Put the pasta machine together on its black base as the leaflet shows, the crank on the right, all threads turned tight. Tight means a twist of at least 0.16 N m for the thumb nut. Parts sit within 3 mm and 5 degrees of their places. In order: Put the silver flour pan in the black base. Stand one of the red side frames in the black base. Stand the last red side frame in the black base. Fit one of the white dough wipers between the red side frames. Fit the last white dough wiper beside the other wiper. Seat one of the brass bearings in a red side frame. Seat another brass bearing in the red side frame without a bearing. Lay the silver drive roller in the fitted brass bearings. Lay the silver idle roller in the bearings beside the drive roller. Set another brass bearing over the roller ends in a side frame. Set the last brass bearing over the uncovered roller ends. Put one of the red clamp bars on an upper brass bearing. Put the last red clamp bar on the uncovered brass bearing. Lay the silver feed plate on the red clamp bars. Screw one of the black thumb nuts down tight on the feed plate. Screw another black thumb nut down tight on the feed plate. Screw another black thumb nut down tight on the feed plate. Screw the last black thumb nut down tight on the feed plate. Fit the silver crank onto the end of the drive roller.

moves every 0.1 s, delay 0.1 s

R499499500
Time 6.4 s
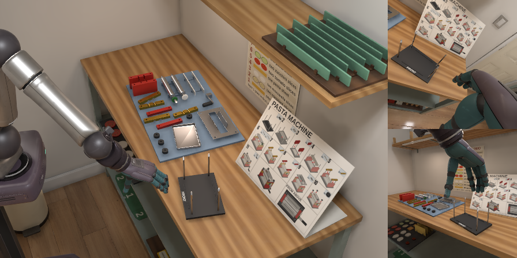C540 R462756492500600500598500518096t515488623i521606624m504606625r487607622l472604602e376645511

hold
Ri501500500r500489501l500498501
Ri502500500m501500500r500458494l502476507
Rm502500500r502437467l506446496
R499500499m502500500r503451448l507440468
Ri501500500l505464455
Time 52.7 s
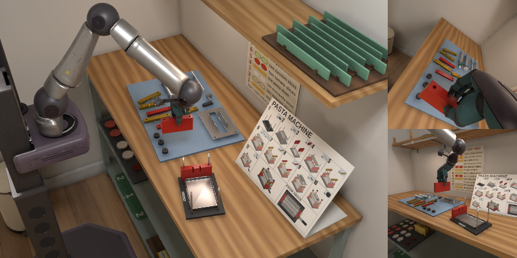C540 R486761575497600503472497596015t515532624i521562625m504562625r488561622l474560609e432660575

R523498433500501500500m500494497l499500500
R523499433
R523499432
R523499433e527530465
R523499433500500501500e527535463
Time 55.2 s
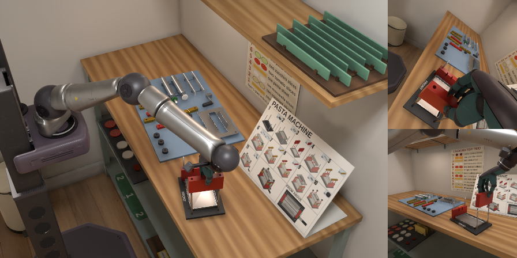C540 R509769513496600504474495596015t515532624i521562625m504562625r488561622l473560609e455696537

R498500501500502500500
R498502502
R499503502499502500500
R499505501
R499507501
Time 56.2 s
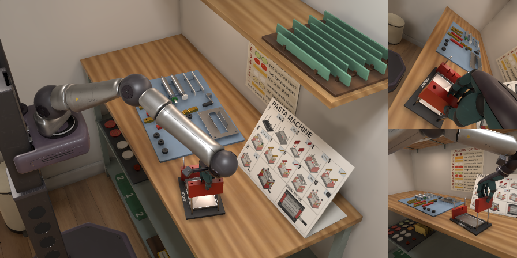C540 R509775513497600503477496597015t515532624i521562625m504562625r488561622l473560609e455697537

R499498500
hold
hold
hold
R497505502498500498500
R496513502496500497500
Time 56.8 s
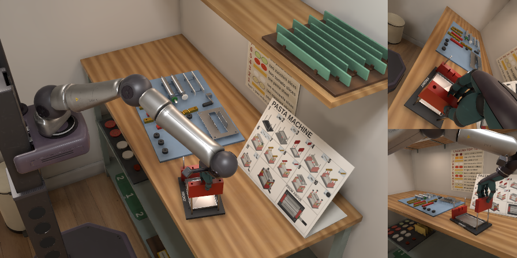C540 R509776513497600503476496597015t515532624i521562625m504562625r488561622l473560609e455697537

R496526502
R497536502e508515504
R498544501
R499546501
R499541500
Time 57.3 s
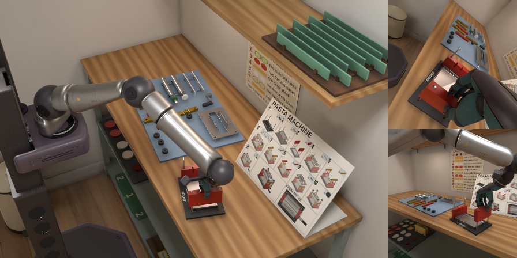C540 R508789514499600500476500597015t515532624i521562625m504562625r488561622l473560609e457700539

R498532500
R498519500
hold
R499501501
Ri500492498r500496498
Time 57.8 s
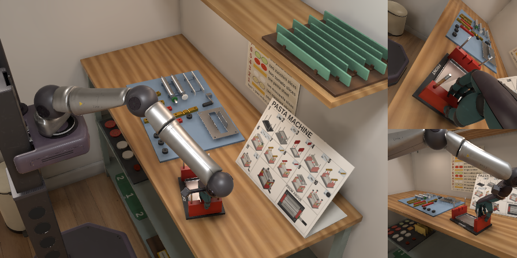C540 R508800513500600500476500597015t515532624i521562625m504562625r488561622l473560609e459707537

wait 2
R499500501t499509498i500496499m500497499r500498499
Rt500501500i500500499m500500501r500500501
R499499500t500498500i500502500m500502500r500502500l500502500
Rt500496500i500504500m500504500r500504500l500505500
Rt500493499i500507500m500507499r501505499l500509500
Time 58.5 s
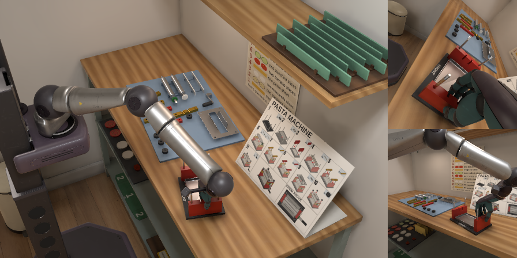C540 R509800514500600500476500597019t515530624i521564625m504563625r487562622l473561609e459708537

Rt500494500m500506500r500508500l500510500
R498499501i500503500
hold
Rr500501500
hold
R499494500
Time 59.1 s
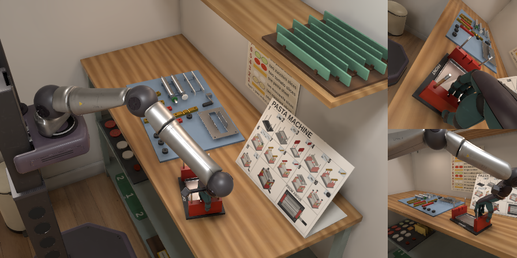C540 R508800513500600500476500597032t515523624i521570625m504570625r488570621l473572609e459708537

R499487500
R499473500
R499456501
R498445508500502499500e492464513
R497442521500505500500e490456523
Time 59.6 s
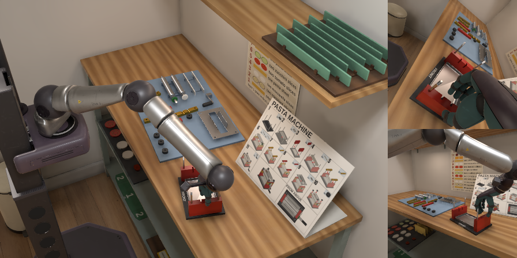C540 R508788514500600500477500597032t515523624i521570625m504570625r488570621l473572609e457700539

R496450537500509500500e488452533
R495461553500512500500e486451540
R495472564500515500500
R494478569500516500500
R494480571500516500500
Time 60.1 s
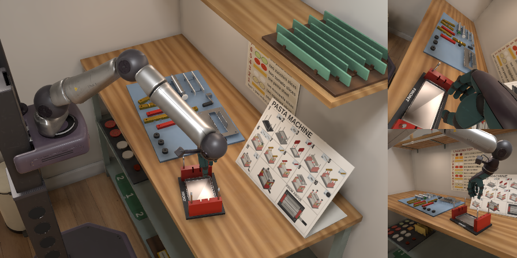C540 R507772534500600499494501600032t515523624i521570625m504570625r488570621l473572609e451680554

R494480571500516500500e475463543
R494480571501516500500e472466542
R494480571501517500500e470469540
R494480570501517500500e468470536
R494480570500517500500e466472534
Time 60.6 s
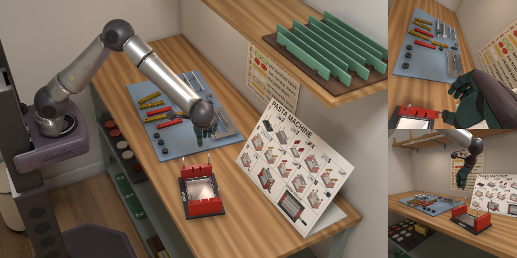C540 R505764564500600500517500599032t515523624i521570625m504570625r488570621l473572609e439665571

R494481570500516500500e465475532
R494481570500516500500e465478530
R494482571500516500500e465481528
R494482571500517500500e466483526
R494484571501517500500e467486525
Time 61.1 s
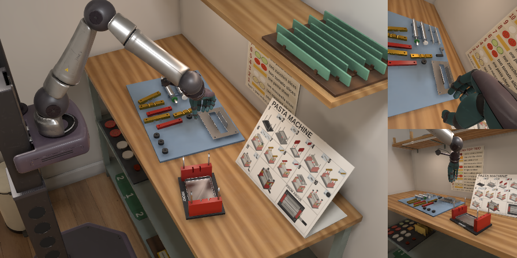C540 R503758590499600499537501593032t515523624i521570625m504570625r488570621l473572609e427658581

R495485571501517499500
R494488571500516499500
R495489572500516499500
R494491572500517500500
R495491572501517500500e478504533
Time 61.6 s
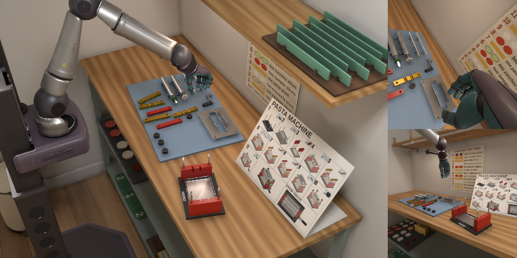C540 R501753620499600499558501581032t515523624i521570625m504570625r488570621l473572609e414653591

R495493572501517500500e478508539
R495495572501517499500
R494497572500517499500
R494498572500517499500
R494498572500517500500
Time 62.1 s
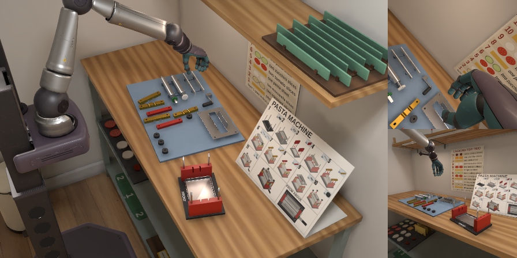C540 R498751653500600500578501563032t515523624i521570625m504570625r488570621l473572609e403658611

R495499572501517500500e474540559
R495500572501518500500
R495500572501518500500
R494500572500517500500
R495499570500517499500
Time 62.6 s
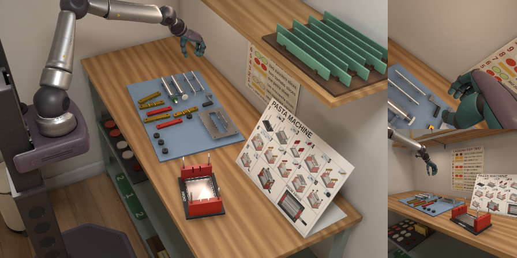C540 R496751683499600500591501542032t515523624i521570625m504570625r488570621l473572609e394677634

R495500563500515499500
R495500553501513499500
R496501536501509500500
R498500518
hold
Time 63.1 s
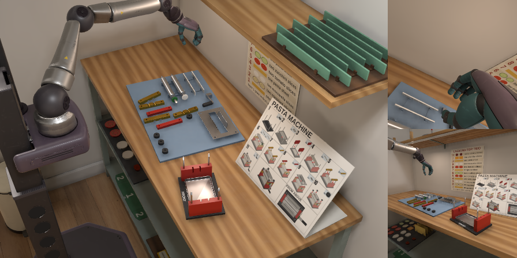C540 R494751704500600500596500527032t515523624i521570625m504570625r488570621l473572609e395692643

hold
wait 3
R500499498
R500499496
hold
hold
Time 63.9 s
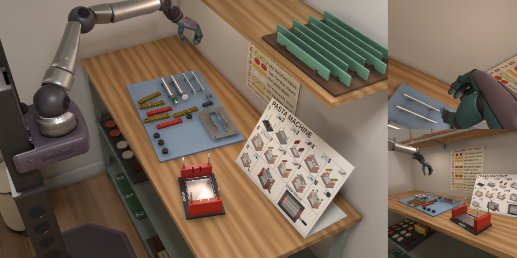C540 R494751704500600500597500526032t515523624i521570625m504570625r488570621l473572609e396693643

hold
hold
R500501498e500507502
R500505498e500511502
R500512499e500517502
R499520499e501521501
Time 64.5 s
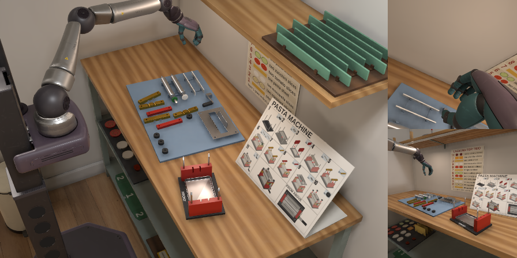C540 R495752704500600500597500526032t515523624i521570625m504570625r488570621l473572609e395694643

R499527499e501526501
R499530498e501529501
R499530498e501530501
R499528498e501530500
R499528498e501530500
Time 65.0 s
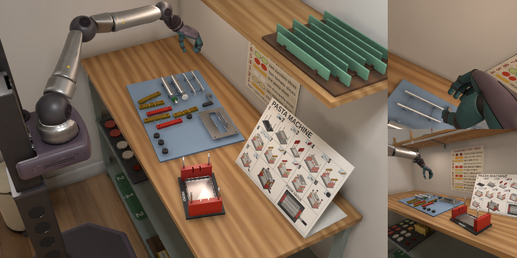C540 R494764704500600500597500526032t515523624i521570625m504570625r488570621l473572609e395707644

R500527499e501530500
R500527499e501530501
R500525499e501528501
R499524498e501526500
R499524498e501527500
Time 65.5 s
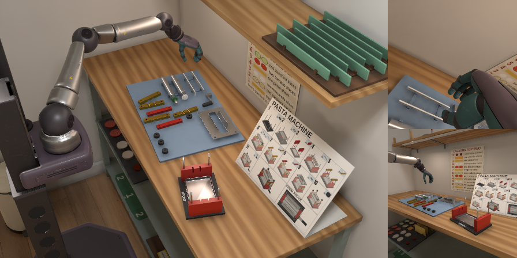C540 R495775704500600500597500526032t515523624i521570625m504570625r488570621l473572609e395718644

R499526498e501529500
R500527499e501530500
R500527499e501530500
R500527499e501529500
R499526498e501528500
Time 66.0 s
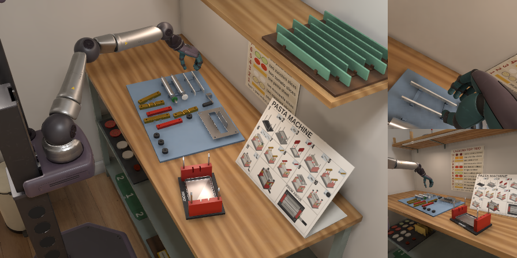C540 R495787704500600500597500526032t515523624i521570625m504570625r488570621l473572609e395729644

R499523498e501528500
R499518498e501526499
R499512499
hold
hold
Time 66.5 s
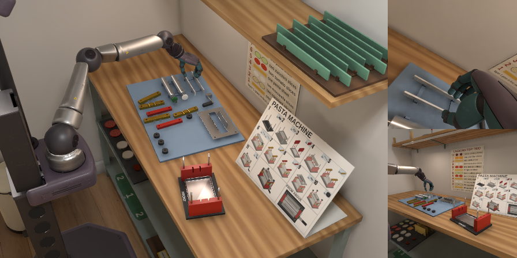C540 R494795704500600500597500526032t515523624i521570625m504570625r488570621l473572609e395738643

hold
R500500498
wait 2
R497503501t500505500i500496500m500495500r500495500l500495500
R495507502
R494512502t500505500i500495500m500495500r500495500l500495500
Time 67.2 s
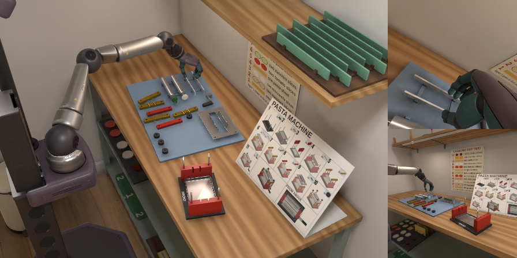C540 R494796704500600500597500526027t515526624i521568625m504567625r488568622l473569609e395738644

R496514501t500504500i500495500m500496500r500496500l500496500
R498511500t499500500i499500500m500499500r500497500
Rt500505498i500498499m500498499
Rt500502500i500498500m500499500
R500499498t501506499i500496500m500498500
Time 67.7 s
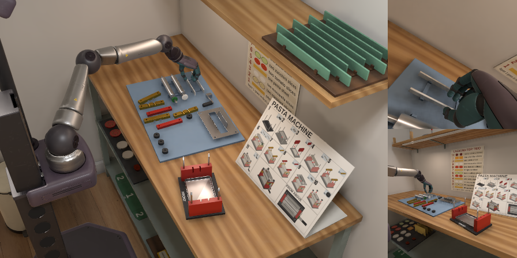C540 R493800705500600500597500526016t515532623i521564625m504563625r488563621l473564609e394740644

Rt501511497i500494498m500497499
Rt500498500i500501500m499500500
R500503498t499495502i500502501m500501501
R499510499500500499500
R499517499
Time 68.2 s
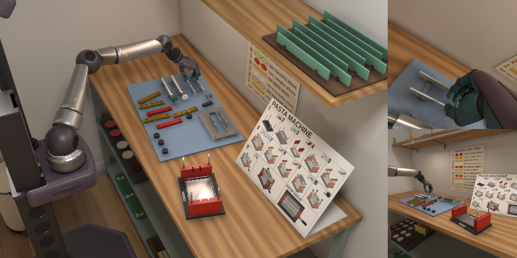C540 R493801705500600500597500526014t515533624i521562625m504562625r488563621l473564609e394740645

R499520499
R499516498
R499510498
hold
hold
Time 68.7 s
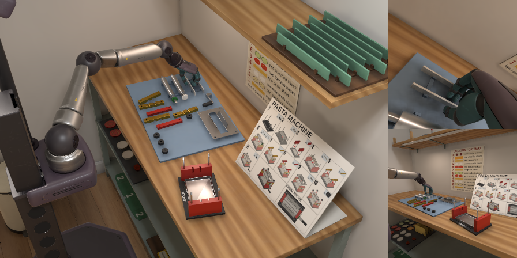C540 R493807705500600500597499526015t515532625i521562625m504562626r488563621l473564609e394743646

hold
Rt500506500i500495500m500494500r500495500l500495500
hold
Rt500506500i500494500m500494500r500495500l500495500
Rt500506500i500494500m500494500r500495500l500495500
R500497499t500506500i500494500m500494500r500495500l500495500
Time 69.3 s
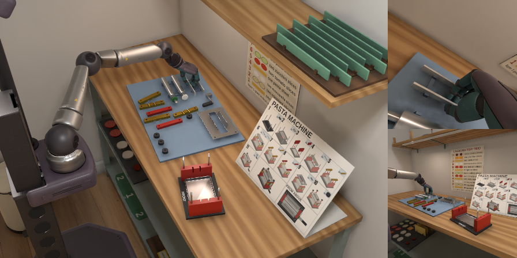C540 R493807705500600500597500526003t515537625i521556626m504556626r488557622l472559609e394743646

R499491499t500504498i500498499m500498498r500499500l500493500
R499483499t501508496i500498498m500498497r500498499
R499473499t501513495i500497498m500497497r500497499
R499469499i500496498r500498499
R500476498i499493498r500498499
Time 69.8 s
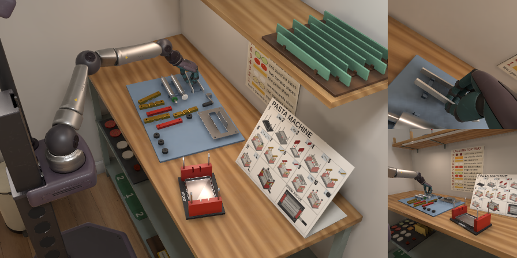C540 R493803705500600500597500526000t515540624i521555625m504555625r487554622l472551609e394741645

R500486498i499492497
Rm501496499r500499500
hold
hold
R500497488e496496499
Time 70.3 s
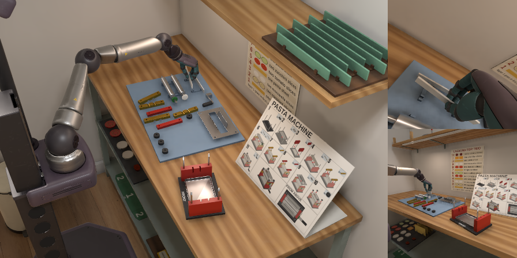C540 R493797705500600500597500526000t515540624i521555625m504554626r487554622l472551609e394738644

R501495475501500501500e492488496
R501491456501500502500
R502489442500500503500
R502488432500500503500
R503487428499500503500
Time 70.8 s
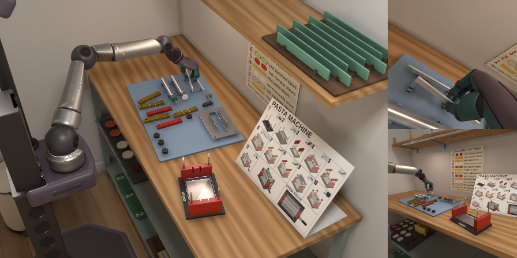C540 R494795691498600501597501526000t515540624i521555625m504554626r487554622l472551609e390728639

R502487427499500503500e497462473
R502487427499500504500e500465472
R502487427500501504500
R503487427500501504500
R503487427
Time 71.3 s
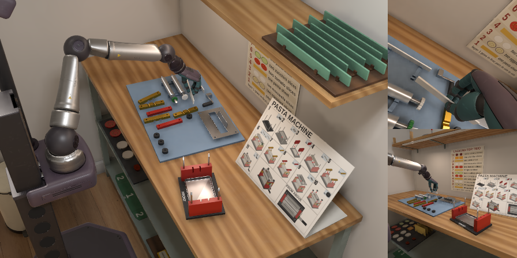C540 R495790661494600500596506526000t515540624i521555625m504554626r487554622l472551609e390712627

R502487427499500503500
R503488427499500503500t500510496i500494497m500497498r501498499e508474468
R503489427499500504500e509478469
R503490427499500504500e510480469
R502491426500500504500e511482468
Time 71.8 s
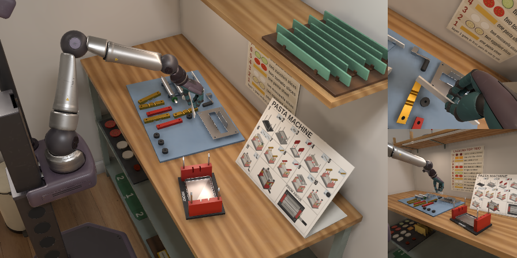C540 R497785632489599500596511525000t515540624i521555625m504554625r488553621l472551609e394701613

R502492426500500504500
R502493426500501503500
R503494427500501503500
R503495426499501503500
R503496426499500503500e519496478
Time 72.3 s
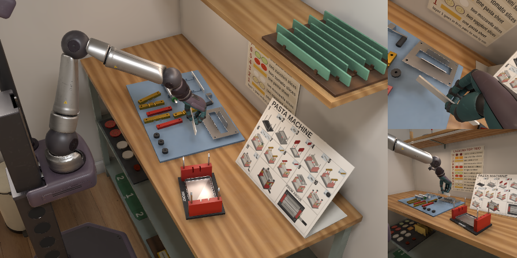C540 R498782602484599500596516525000t515540624i521555625m504554625r488553621l472551609e399695600

R502497426499500504500
R502498427500500504500
R503499426500500504500
R503500426500500503500
R503501426499500503500e532507481
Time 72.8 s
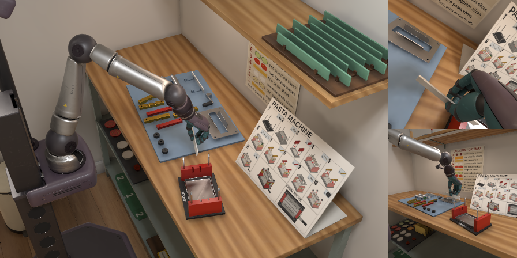C540 R499781574479598499595520524000t515540624i521555625m504554625r488553621l472551609e407695593

R502501427499500503500e534510481
R502503427499501503500e536512479
R502509430500501503500e538515476
R502517437
R501526456500500502500
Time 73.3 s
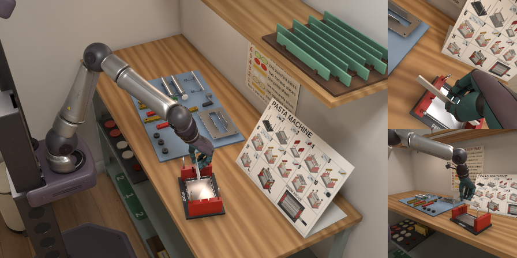C540 R501783542474597499594525524000t515540624i521555625m504554625r488553621l472551609e424700582

R500529476
R499522491
hold
hold
hold
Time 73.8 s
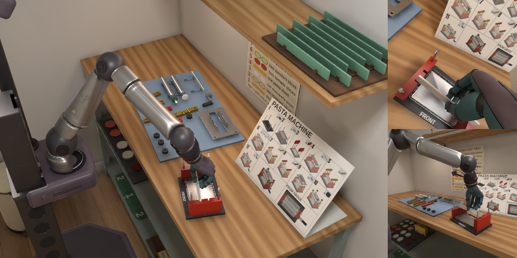C540 R502792533473596499593527524000t515540624i521555625m504554625r488553621l472551609e430703579

hold
hold
hold
R499500502
hold
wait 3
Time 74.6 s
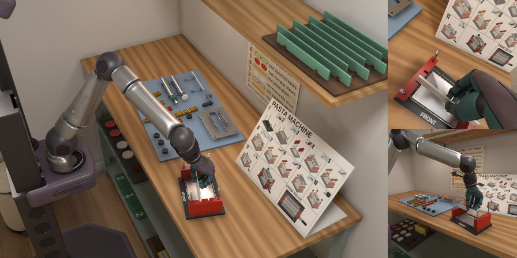C540 R502792533473596498593527524000t515540624i521555625m504554625r488553621l472551609e430703579

R499499500500499500500
R500500500499498501500
hold
R500501500499498501500
R500501500499498501500
R500502500
R500503500
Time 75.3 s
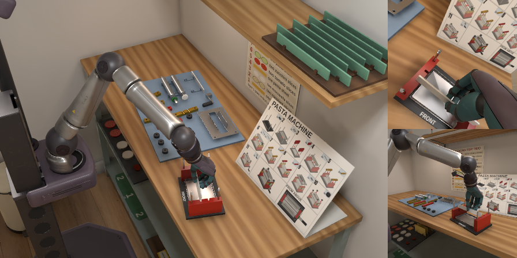C540 R502793533472596496592528526000t515540624i521555625m504554625r488553621l472551609e431704579

R501503500
R502503500
R503502500
R501501500500499498500
R499500500500500495500
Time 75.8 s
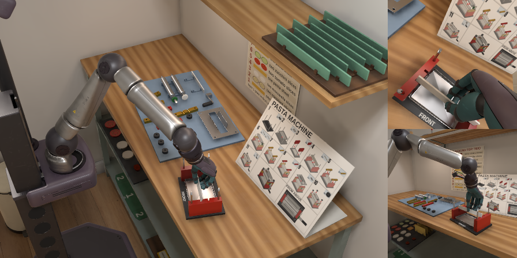C540 R503794534471596496592529526000t515540624i521555625m504554625r488553621l472551609e432704579

R497500500501500492500
R496501500501500491500
R496501499502500490500
R496501499502500490500
R496501499502500490500
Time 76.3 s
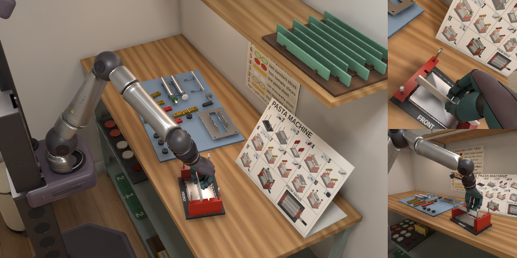C540 R502794534482598497595518527000t515540624i521555625m504554625r488553621l472551609e427701577

R495501499502500491500
R495501499501500491500e491493495
R495501499501500490500e491494495
R496500499501500490500e491494494
R496501499501500491500
